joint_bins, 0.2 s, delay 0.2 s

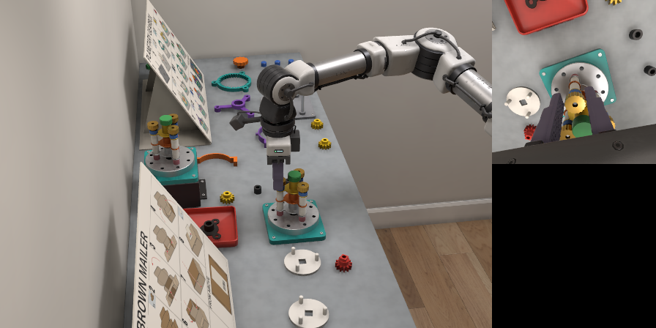R joints 76 103 -89 97 -77 90 29, 709 -229 924, 0 0 -100, -12 -99 0, 29. Torso joints 579. Base. Camera 900 930 1740, -9 -83 -55, -99 12 -3

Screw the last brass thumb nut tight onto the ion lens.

127 124 131 129 124 132 52 34 128 128 128 128
